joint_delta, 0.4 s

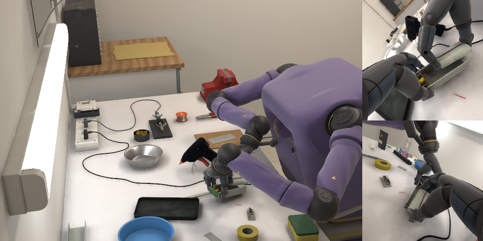R joints 96 0 -91 111 26 -80 97, 469 164 55, 15 33 -93, 90 35 27, 62, tips 17 2 107, 26 80 107, 7 80 107. L joints 72 49 -47 107 88 -77 -22, 548 198 42, -4 -1 -100, -35 94 1, 46, tips 17 -10 106, 26 -71 107, 7 -71 107. Torso joints 150. Camera 877 1544 883, -15 -91 -39, -98 18 -4

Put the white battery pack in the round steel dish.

R559539541488522485480484t500516500i500487499m500494500 L498499499497500501497485t502477496i500516496m500509499 T501
